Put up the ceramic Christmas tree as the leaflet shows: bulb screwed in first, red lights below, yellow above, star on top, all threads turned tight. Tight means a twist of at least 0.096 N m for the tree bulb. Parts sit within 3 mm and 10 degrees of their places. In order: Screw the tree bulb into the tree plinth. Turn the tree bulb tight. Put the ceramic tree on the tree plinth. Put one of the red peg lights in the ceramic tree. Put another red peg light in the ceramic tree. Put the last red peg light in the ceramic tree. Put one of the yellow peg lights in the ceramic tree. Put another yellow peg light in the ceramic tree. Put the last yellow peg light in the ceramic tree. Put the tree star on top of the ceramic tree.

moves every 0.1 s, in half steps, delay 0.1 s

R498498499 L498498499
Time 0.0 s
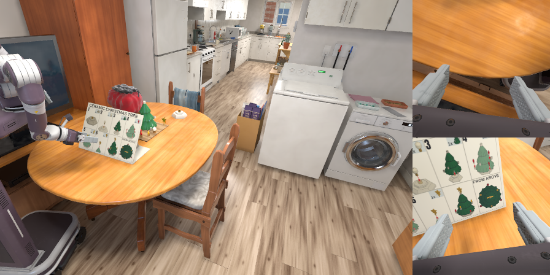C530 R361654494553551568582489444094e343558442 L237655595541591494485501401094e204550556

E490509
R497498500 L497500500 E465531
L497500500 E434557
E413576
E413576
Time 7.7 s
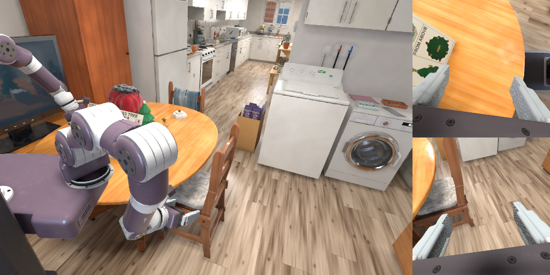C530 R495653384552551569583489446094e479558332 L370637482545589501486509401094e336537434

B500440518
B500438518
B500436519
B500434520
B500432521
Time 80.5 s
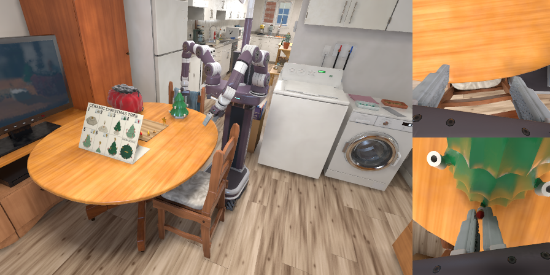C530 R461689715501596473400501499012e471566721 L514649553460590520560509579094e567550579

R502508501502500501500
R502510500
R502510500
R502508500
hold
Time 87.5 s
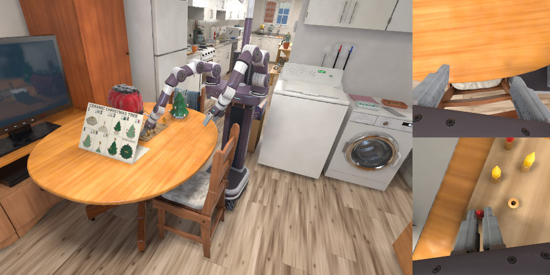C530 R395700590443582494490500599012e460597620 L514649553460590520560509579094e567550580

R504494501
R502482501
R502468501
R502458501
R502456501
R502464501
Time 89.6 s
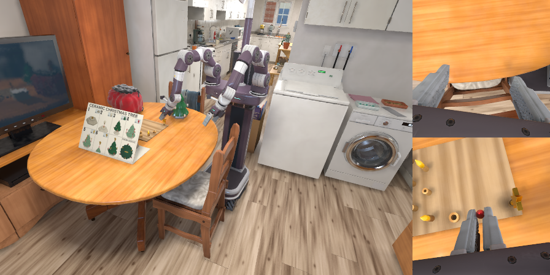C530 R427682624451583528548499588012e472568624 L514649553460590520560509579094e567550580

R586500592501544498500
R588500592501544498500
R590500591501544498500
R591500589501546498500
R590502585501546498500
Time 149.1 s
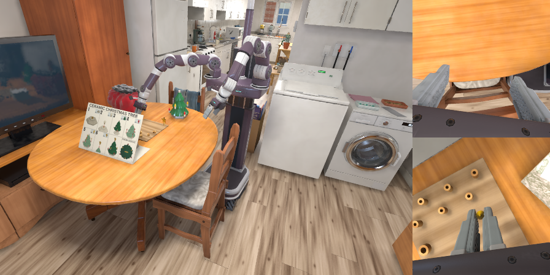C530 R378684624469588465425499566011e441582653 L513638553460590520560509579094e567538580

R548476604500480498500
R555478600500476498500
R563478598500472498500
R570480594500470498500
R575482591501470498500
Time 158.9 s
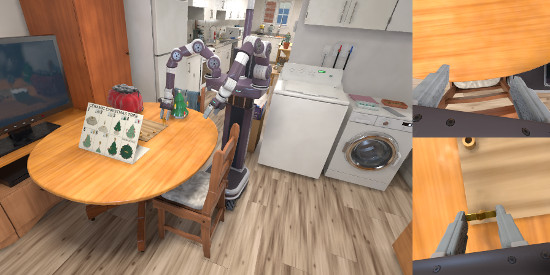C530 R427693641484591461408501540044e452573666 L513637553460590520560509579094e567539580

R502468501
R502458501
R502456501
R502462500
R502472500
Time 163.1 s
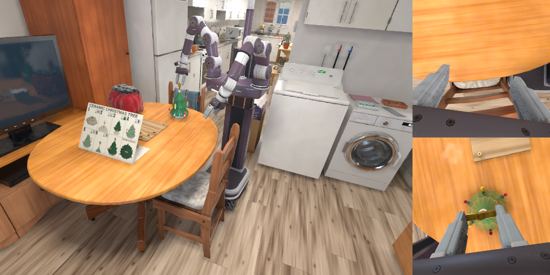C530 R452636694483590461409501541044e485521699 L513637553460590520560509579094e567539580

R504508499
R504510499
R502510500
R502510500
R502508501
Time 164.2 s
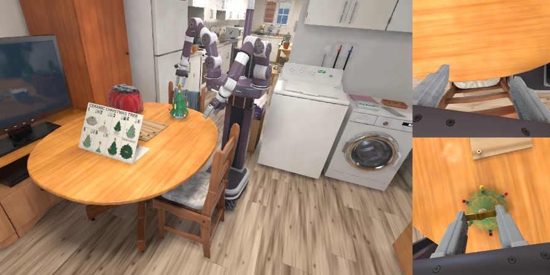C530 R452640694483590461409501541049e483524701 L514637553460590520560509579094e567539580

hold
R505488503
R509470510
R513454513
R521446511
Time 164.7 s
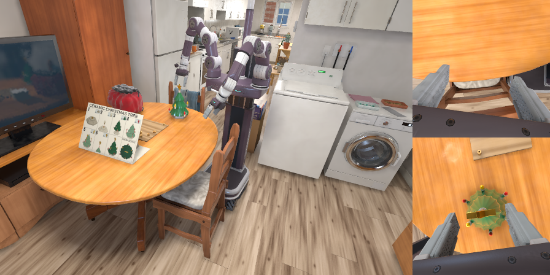C530 R452638695483590461409501541072e485522700 L513637553460590520560509579094e567539580

R537446501
R557452488
R565460478
R564470474
R554478477
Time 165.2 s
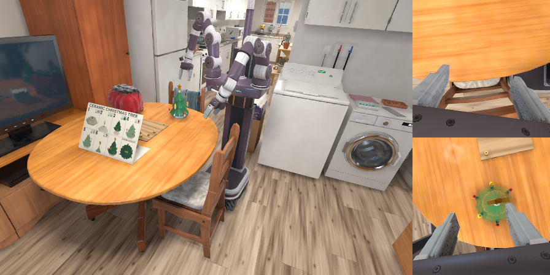C530 R463625695482591461409500542072e498512693 L514637553460590520560509579094e567539580

R541484484
R526488490
R513494495
hold
hold
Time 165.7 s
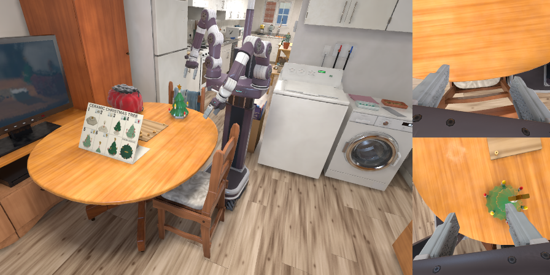C530 R472621691483591461409500541072e505509687 L514637553460590520560509579094e567539580

hold
hold
hold
hold
hold
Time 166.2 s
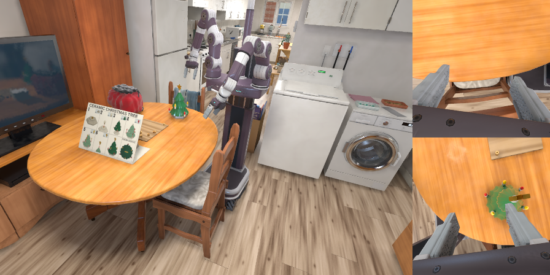C530 R472621691483591461409501541072e505509687 L514637553460590520560509579094e567539580

hold
hold
hold
hold
hold
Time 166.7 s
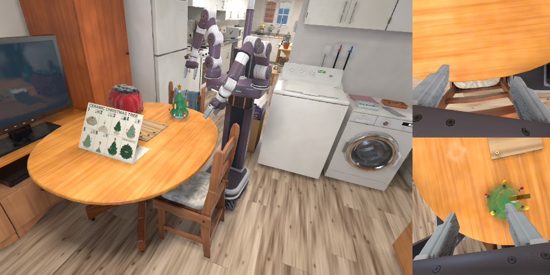C530 R472621691483591461409501541072e505509687 L514637553460590520560509579094e567539580

done
